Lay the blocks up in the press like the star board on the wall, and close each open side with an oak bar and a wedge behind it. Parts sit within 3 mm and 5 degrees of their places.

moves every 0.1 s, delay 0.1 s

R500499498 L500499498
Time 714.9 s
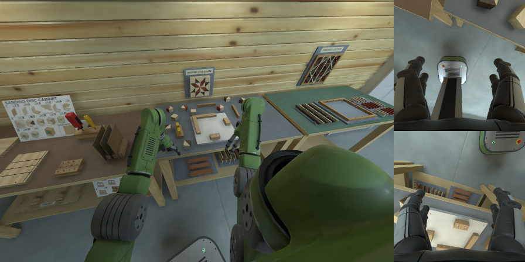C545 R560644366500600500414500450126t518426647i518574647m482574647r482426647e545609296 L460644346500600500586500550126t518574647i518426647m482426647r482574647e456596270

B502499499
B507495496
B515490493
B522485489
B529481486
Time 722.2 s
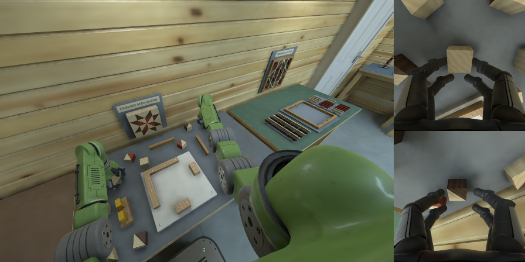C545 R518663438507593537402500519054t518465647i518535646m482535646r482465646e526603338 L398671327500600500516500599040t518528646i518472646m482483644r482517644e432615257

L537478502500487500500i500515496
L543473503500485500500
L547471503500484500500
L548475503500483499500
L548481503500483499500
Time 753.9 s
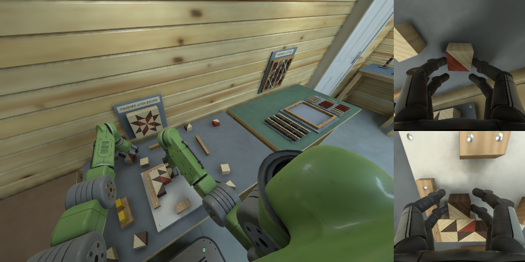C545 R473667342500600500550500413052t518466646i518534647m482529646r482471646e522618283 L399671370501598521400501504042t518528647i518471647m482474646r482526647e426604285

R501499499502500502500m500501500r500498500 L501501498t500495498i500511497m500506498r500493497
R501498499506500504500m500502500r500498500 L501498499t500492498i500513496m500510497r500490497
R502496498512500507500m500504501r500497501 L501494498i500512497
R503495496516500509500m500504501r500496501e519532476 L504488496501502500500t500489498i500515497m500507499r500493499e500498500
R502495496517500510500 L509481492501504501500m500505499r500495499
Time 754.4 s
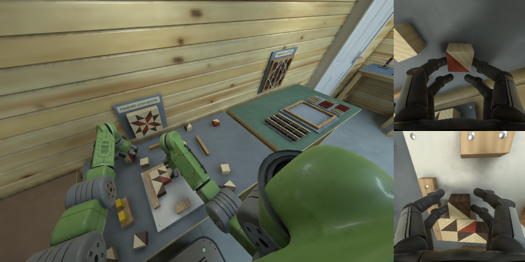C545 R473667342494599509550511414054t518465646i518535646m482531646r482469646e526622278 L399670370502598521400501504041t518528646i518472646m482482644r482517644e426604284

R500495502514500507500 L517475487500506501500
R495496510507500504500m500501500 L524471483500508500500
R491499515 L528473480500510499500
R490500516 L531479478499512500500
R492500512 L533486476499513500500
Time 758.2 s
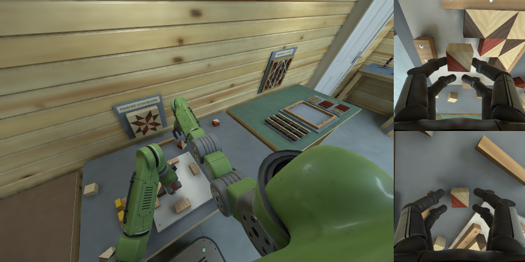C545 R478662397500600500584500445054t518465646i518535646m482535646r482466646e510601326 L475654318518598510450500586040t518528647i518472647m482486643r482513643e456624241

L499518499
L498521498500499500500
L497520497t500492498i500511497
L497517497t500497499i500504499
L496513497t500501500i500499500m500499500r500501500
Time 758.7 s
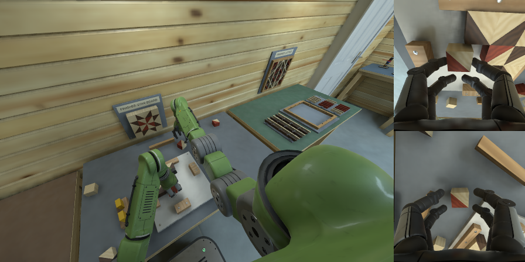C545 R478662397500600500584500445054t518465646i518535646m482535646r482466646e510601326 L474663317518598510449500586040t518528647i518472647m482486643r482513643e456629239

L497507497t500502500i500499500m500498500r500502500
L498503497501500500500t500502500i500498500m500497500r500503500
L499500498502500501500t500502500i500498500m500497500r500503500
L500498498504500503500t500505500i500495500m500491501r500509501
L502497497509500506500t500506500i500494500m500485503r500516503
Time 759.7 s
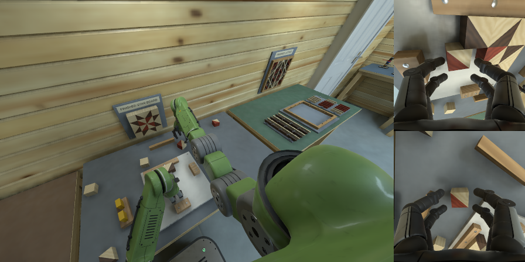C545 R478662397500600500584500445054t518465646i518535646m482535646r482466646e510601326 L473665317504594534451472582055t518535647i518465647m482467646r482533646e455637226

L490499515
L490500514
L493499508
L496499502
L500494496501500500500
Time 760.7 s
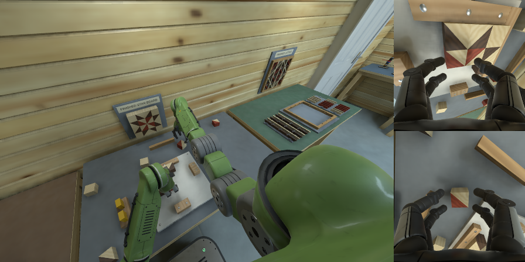C545 R478662397500600500584500445054t518465646i518535646m482535646r482466646e510601326 L466659321501593537447469579054t518535647i518465647m482466646r482535647e455635229

L460497496497484498500
L457499495497483498500
L455499495497482497500
L455499495497481497500
L455499495497481497500
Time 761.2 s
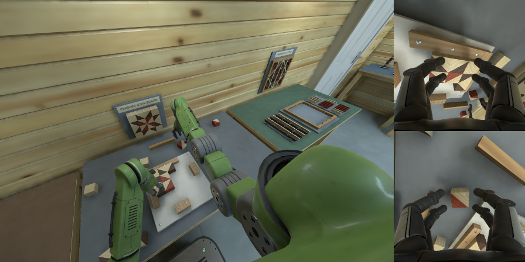C545 R478662397500600500584500445054t518465646i518535646m482535646r482466646e510601326 L445657319496595531425476562054t518535647i518465647m482466646r482535647e452633231

L455499495498482497500
L455499495498482497500
L456500495498482497500
L456500495499482497500
L455499495499482497500
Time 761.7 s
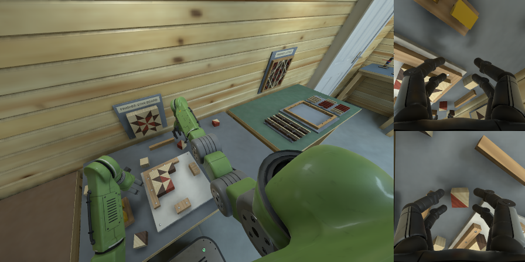C545 R478662397500600500584500445054t518465646i518535646m482535646r482466646e510601326 L421657317493596525407484534054t518535647i518465647m482466646r482535647e446632235

L455499495499482497500
L455499495499481497500
L455499495500481497500
L456498495500482497500
L456499494500482497500
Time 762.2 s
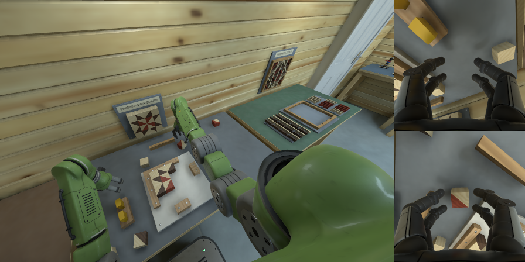C545 R478662397500600500584500445054t518465646i518535646m482535646r482466646e510601326 L397657315492597521400491501054t518535647i518465647m482466646r482535647e438630241

L456500494501482497500
L458505495501483497500
L462510496501485497500
L470511496501487498500
L478510497501491499500
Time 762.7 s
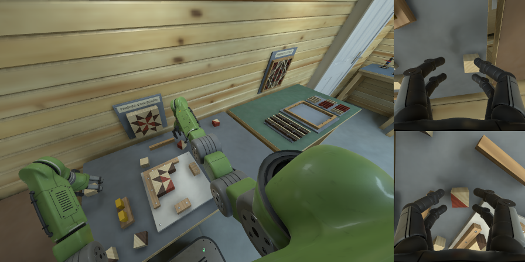C545 R478662397500600500584500445054t518465646i518535646m482535646r482466646e511601326 L375660312492598519404498471054t518535647i518465647m482466646r482535647e426628246

L487507498501494499500
L494503498
hold
L500499499
hold
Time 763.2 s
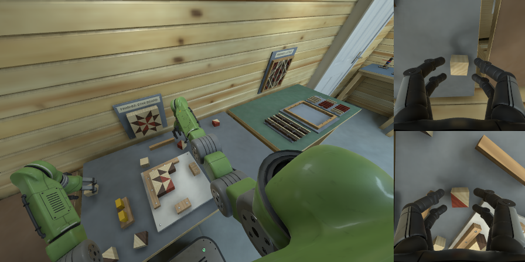C545 R478662397500600500584500445054t518465646i518535646m482535646r482466646e511601326 L368663312492598519408501461054t518535647i518465647m482466646r482535647e423628246

hold
hold
hold
L502499499
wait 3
R501506498 L500507501
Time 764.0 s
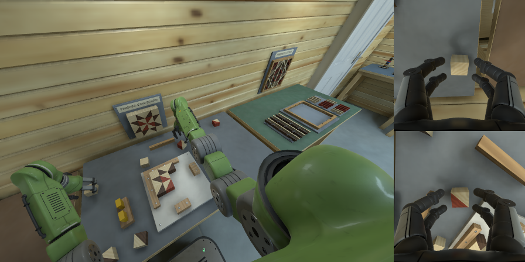C545 R478662397500600500584500445054t518465646i518535646m482535646r482466646e511601326 L368663312492598519408500461054t518535647i518465647m482466646r482535647e423628246

R501514498 L500514503
R501518498 L501518503
R501517499t500502500i500497500m500497500r500502500 L500516502500500501500t500497500i500503500m500502500r500497500
R502514498t500504500i500495500m500495500r500505500 L500513500t500495500i500505500m500505500r500495500
R502509499t500504500 L501509499t500495500i500505500r500495500
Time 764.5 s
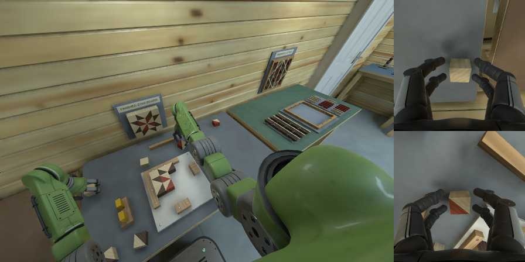C545 R478670396500600500584500445052t518466646i518534647m482534646r482466646e511604326 L368671313492598519408500461052t518534647i518466647m482466646r482534647e423630246

R501504499t500504500i500495500m500495500r500505500 L501505499t500495500i500505500m500505500r500495500
R501501499t500504500i500496500m500496500r500504500 L501502499t500498500m500502500
Ri500495499m500495499r500505499 Lt500494498i500508498m500507498r500492498
R500499497500500499500t500506499i500491498m500491498r500510498 Lt500492498i500512497m500512497r500487497
R495497492500502499500t500507498i500488497m500487497r500513497 L501497498
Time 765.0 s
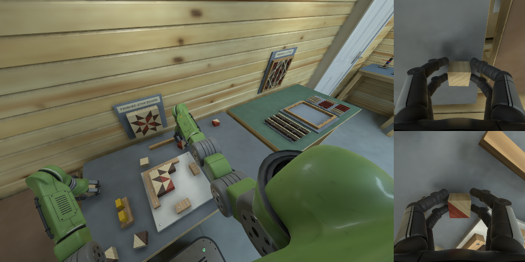C545 R479672396500600500584500445039t518472646i518527646m482529646r482471646e511605326 L368673313492598519408500461037t518526646i518474646m482471646r482529646e424632246

R488492486500504500500m500488497r500512497 L503492497t500503501i500497501m500501500r500499500
R480485477500507500500t500497501i500506501m500498500r500501500 L505484495m500502501
R475478470500510500500i500509503r500501501 L506478494i500492502
R471473466500512500500m500498501 L507474493r500498500
R468470463500512500500i500504501 L507470494m500504500
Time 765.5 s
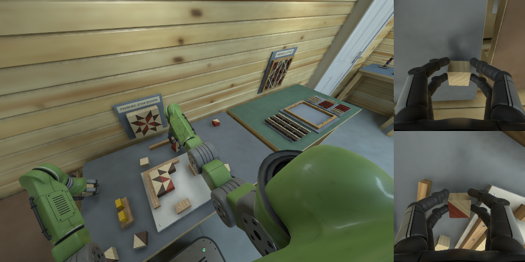C545 R469665386500600500576500436036t518473646i518525646m482529647r482470647e508607319 L370666311491598519408500461038t518527646i518474646m482470647r482529647e425631245

R466469462499512500500m500497500 L506469496r500497500
R466469462499513500500r500503499 L504470497
R466469463499513500500m500496499r500504499 L503478498m500504499
R467473463499513500500 L502486498r500496499
R467483463499513500500m500496499r500504499 Lr500495499
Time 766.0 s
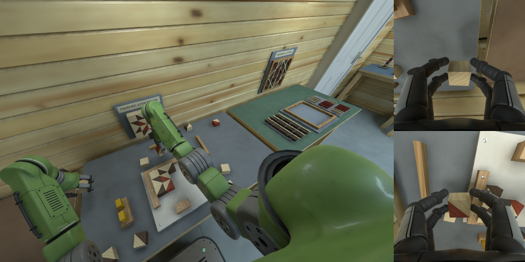C545 R451649367500600500560500420039t518472646i518527647m482529647r482471647e501604310 L372652310492598519408500461039t518527646i518473646m482471647r482529647e424625246

R467493463500513500500 Lm500504499
R468498463500512500500m500495499r500505499e484499485 L501499500m500505499
R468499463500512500500 Lr500494499
R468499463499513501500
R468500463499513501500m500495498r500506498 Lm500505498
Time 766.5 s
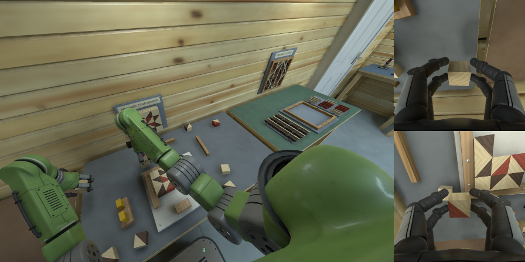C545 R434647347501600500539500408039t518472646i518527647m482529647r482471647e493603301 L372652310492598519408500461039t518527646i518473646m482471647r482529647e424624246

R470499465500512500500m500494498 Lr500494499
R473499468500510500500 Lm500506498
R478499474500508501500 Lr500493498
R484499481500507501500r500506499
R492499488
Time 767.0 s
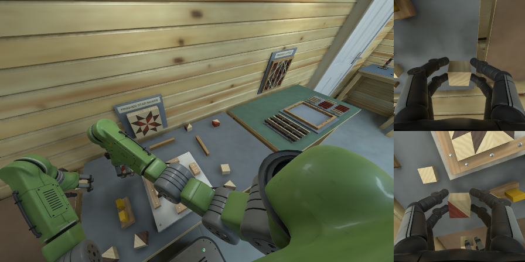C545 R419647331501600500521500402039t518472646i518527647m482529647r482471646e485604295 L372652310492598519408500461039t518527646i518473646m482471646r482529647e425624247

R497499494499502501500m500493499r500507499 Lm500507499r500493499
R500499498
hold
Lr500492498
Rm500492498
Rr500508498 Lm500508498
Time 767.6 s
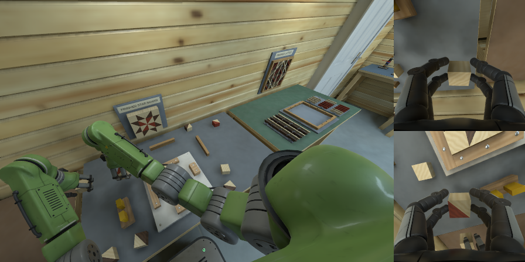C545 R417647329500600499518499402039t518472646i518527647m482529647r482471647e483604294 L372652310492598519408500461039t518527646i518473646m482471647r482529647e424624246

hold
R503499500
hold
R503499500m500492498 Lm500509498r500492498
Rr500509498
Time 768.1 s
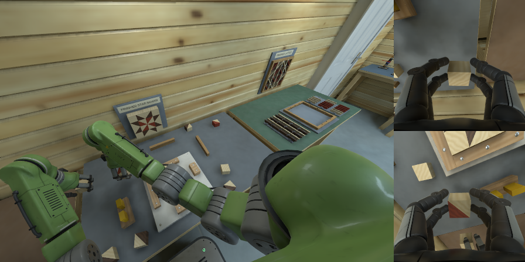C545 R417647329500600499518499402039t518472646i518527647m482528647r482472647e483604294 L372652310492598519408500461039t518527646i518473646m482471647r482528647e424624246

Rm500491498 Lr500491498
hold
Lm500510498
B499499501
Rr500510498 B499498501
B499496502
Rm500490498 B498494503
Lm500510498r500490498 B498493504
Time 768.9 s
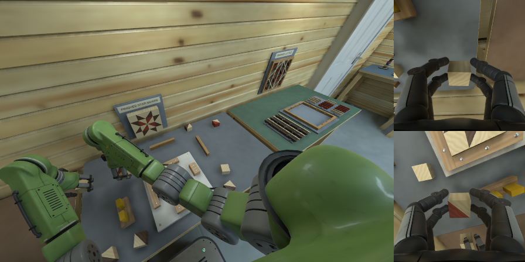C545 R417647329500600500518500402039t518472646i518527647m482528647r482472647e484604294 L372652310492598519408500461039t518527646i518473646m482472647r482528647e425624247

B498492504
Lm500511498 B498491504
B497490505
Rr500511498 B497490505
B497490505
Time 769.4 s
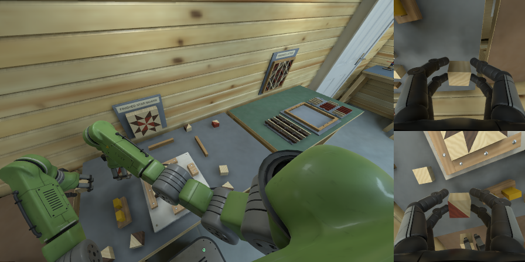C545 R417647329500600499518499402039t518472646i518527647m482528647r482472647e483604294 L372652310492598519408500461039t518527646i518473646m482472647r482528647e425624246

Rm500489498 Lr500489498 B497490505
B497491506
B497491505
L501499499r500489497 B497492504
B498492504
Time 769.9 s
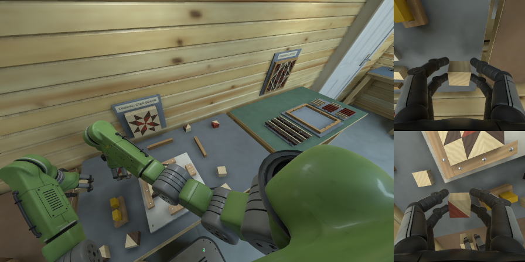C545 R417647329500600499518499402039t518472646i518527647m482528647r482472647e483604294 L372652310492598519408500461039t518527646i518473646m482472647r482528647e424624246

Lm500511497 B498494504
Rm500488497r500511497 Lm500512497r500489497 B499495503
B499496502
Rr500512497 Lr500488497
hold
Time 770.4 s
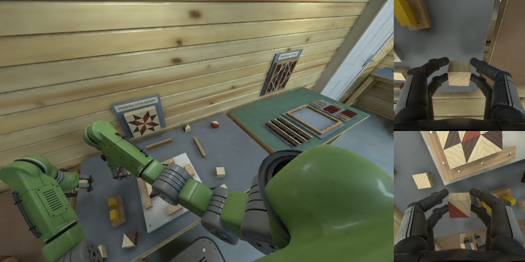C545 R417647329500600499518500402039t518472646i518527647m482528647r482472647e483604294 L372652310492598519408500461039t518527646i518473646m482472647r482528647e424624246

B499499500
B499498501
Rm500487497 B499496502
B499494503
Lm500513497 B498493504
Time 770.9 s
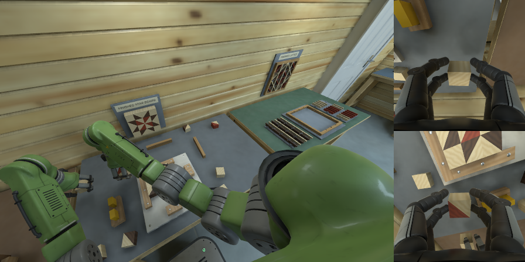C545 R417647329500600500518500402039t518472646i518527647m482528647r482472647e484604294 L372652310492598519408500461039t518527646i518473646m482472647r482528647e425624247

B497492504
Rm500487496 B497491504
Lr500487496 B497490505
B497490506
Lm500513496 B497490506
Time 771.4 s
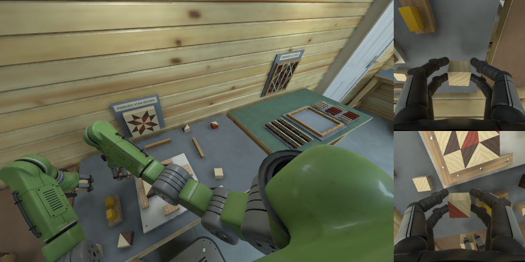C545 R417647329500600500518500402039t518472646i518527647m482528647r482472647e483604294 L372652310492598519408500461039t518527646i518473646m482472647r482528647e424624246

Rm500487497r500513497 B497490505
Lr500487497 B497490505
B498491505
Rr500513496 B498492504
B498493504
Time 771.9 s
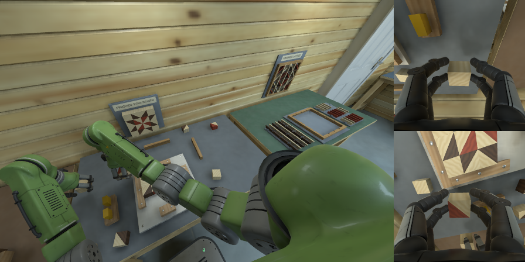C545 R417647329500600499518499402039t518472646i518527647m482528647r482472647e483604294 L372652310492598519408500461039t518527646i518473646m482472646r482528646e424624246

Lm500513497 B498493503
Rm500486496 Lr500486497 B498495503
Lm500514497 B499496502
hold
hold
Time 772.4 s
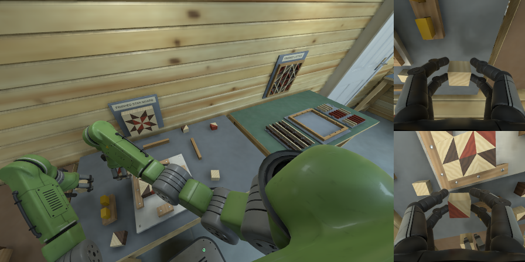C545 R417647329500600499518499402039t518472646i518527647m482528646r482472646e483604294 L372652310492598519408500461039t518527646i518473646m482472647r482528647e424624246

Rm500486497r500514497 B499499501
B499497501
Lm500514496 B499496502
B498495503
Lr500485496 B498493504
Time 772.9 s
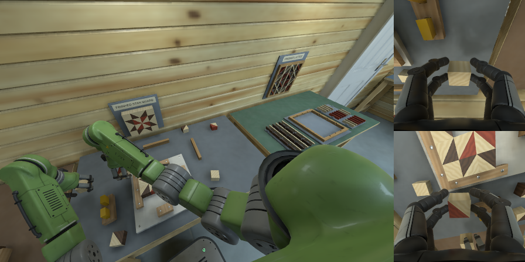C545 R417647329500600500518500402039t518472646i518527647m482528647r482472647e484604294 L372652310492598519408500461039t518527646i518473646m482472647r482528647e425624247

B498492504
B498491504
Rr500515496 B497491505
Rm500485496 B497490505
B497490505
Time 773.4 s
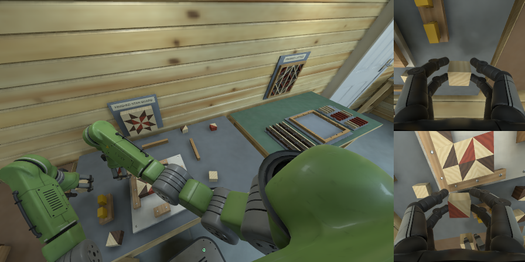C545 R417647329500600499518499402039t518472646i518527647m482528647r482472647e483604294 L372652310492598519408500461039t518527646i518473646m482472647r482528647e425624246

B497490505
Lm500515496 B497490506
Lr500484496 B497491505
B497491504
B498492504
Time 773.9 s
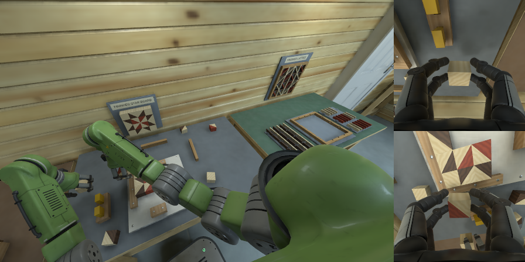C545 R417647329500600499518499402039t518472646i518527647m482528647r482472647e483604294 L372652310492598519408500461039t518527646i518473646m482472647r482528647e424624246

Rr500516496 B498493504
B498495503
B499497502
B500498501
hold
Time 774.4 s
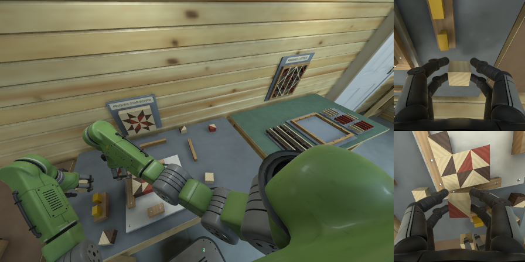C545 R417647329500600499518499402039t518472646i518527647m482528647r482472647e483604294 L372652310492598519408500461039t518527646i518473646m482472647r482528647e424625246

B499499500
B499498501
B499496502
Rr500516496 Lr500483495 B499494503
Rm500484496 B498493504
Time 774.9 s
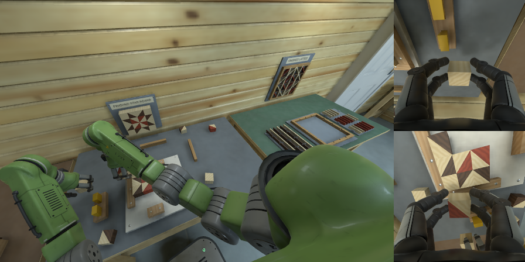C545 R417647329500600500518500402039t518472646i518527647m482528647r482472647e484604294 L372652310492598519408500461039t518527646i518473646m482472647r482528647e425624247

B497492504
B497491505
B497491505
Rr500517496 B497490505
B497490505
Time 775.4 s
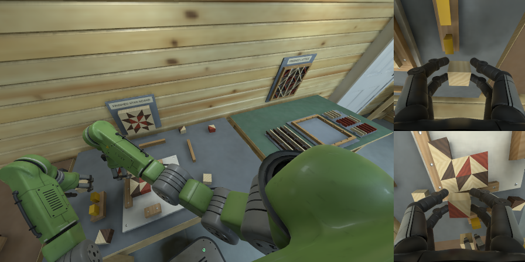C545 R417647329500600499518499402039t518472646i518527647m482528647r482472647e483604294 L372652310492598519408500461039t518527646i518473646m482472647r482528647e424624246

Lm500516496 B497490505
B497491505
Rr500517495 B498491505
B498491505
B498492504
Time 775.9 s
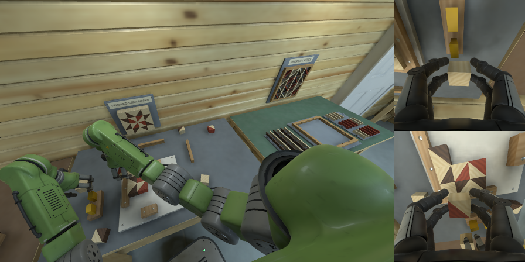C545 R417647329500600499518499402039t518472646i518527647m482528647r482472647e483604294 L372652310492598519408500461039t518527646i518473646m482472647r482528647e424624246

Rm500483495 B498494503
B498495502
Lr500483495 B499496502
hold
hold
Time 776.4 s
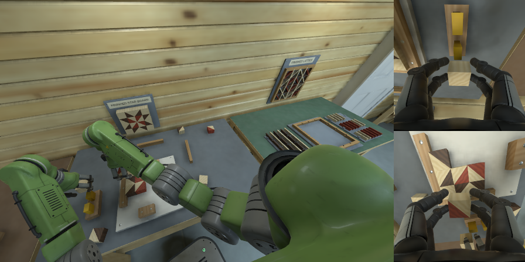C545 R417647329500600499518499402039t518472646i518527647m482528647r482472647e483604294 L372652310492598519408500461039t518527646i518473646m482472647r482528647e424624246

B499499501
B499497502
B499496502
Lr500482495 B498495502
Lm500517495 B498493503
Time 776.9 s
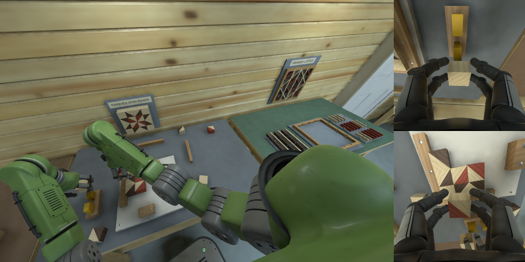C545 R417647329500600500518500402039t518472646i518527647m482528647r482472647e484604294 L372652310492598519408500461039t518527646i518473646m482472647r482528646e425624247

B498492504
B498491505
B497490505
Rm500482495 B497490506
B497490505
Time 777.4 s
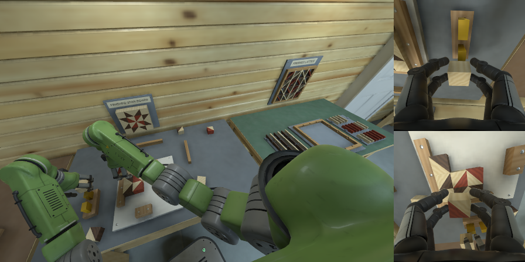C545 R417647329500600499518499402039t518472646i518527647m482528647r482472647e484604294 L372652310492598519408500461039t518527646i518473646m482472647r482528646e425624246

Rr500517494 B497490505
B497490505
B497491505
Rr500517495 B497492505
B498492504
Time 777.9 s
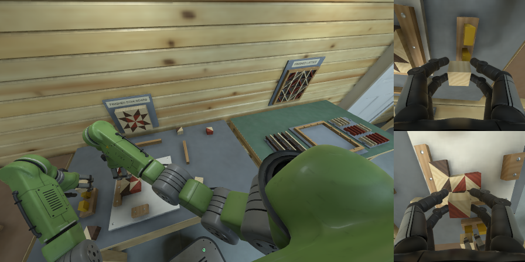C545 R417647329500600499518499402039t518472646i518527647m482528647r482472646e483604294 L372652310492598519408500461039t518527646i518473646m482472647r482528646e424624246

B498493503
Rm500482494 Lm500518495r500482496 B499495503
B499497502
B499498501
Lr500482495
